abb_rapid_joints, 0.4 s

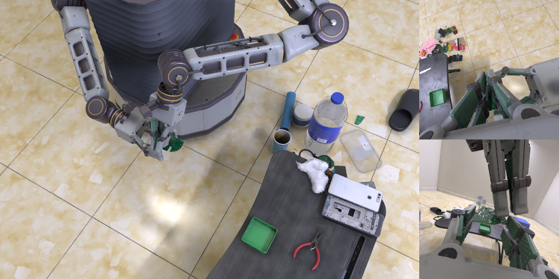R joints 29 0 -61 58 134 -41 66, 481 291 492, 1 100 0, 100 -1 1, 64. L joints 6 60 -26 126 37 -74 44, 504 296 538, 46 -1 -89, -2 -100 1, 3. Torso joints 48. Camera 903 705 1500, -43 -26 -86, -50 86 -2
T_ROB_R: MoveAbsJ [29.2,-0.4,-61.1,58.5,133.9,-40.8,66.4], vmax, fine, tool0;
T_ROB_R: g_MoveTo 64.0;
T_ROB_L: MoveAbsJ [5.7,60.0,-25.5,126.3,36.7,-73.7,44.4], vmax, fine, tool0;
T_ROB_L: g_MoveTo 3.3;
Set_torso [47.6];

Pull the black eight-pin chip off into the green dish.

T_ROB_R: MoveAbsJ [29.8,-0.3,-62.2,57.9,136.2,-40.7,64.9], vmax, fine, tool0;
T_ROB_R: g_MoveTo 19.5;
T_ROB_L: g_MoveTo 0.3;
